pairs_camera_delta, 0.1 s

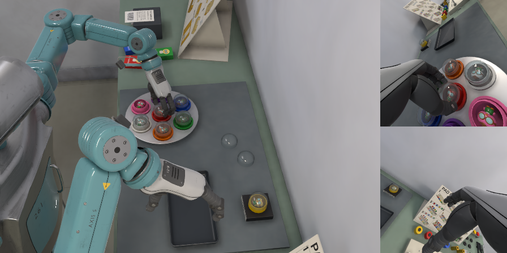R -12 146 759, 0 66 75, 100 5 -5, 96, tips 15 -12 123, 21 106 124, 4 106 125. L -94 -61 1374, 1 66 75, -59 -60 53, 45, tips 15 -16 124, 21 -77 125, 4 -76 125. Base. Camera 1896, 0 -66 -75

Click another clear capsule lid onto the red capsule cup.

L: position x=+0 y=+1 z=+1 grip=-15 thumb thumb_x=+1 thumb_y=-6 thumb_z=-1 index index_x=+0 index_y=+5 index_z=-1 middle middle_x=+0 middle_y=+2 middle_z=-1 | base forward=+0 left=+0 turn_left=+0.0
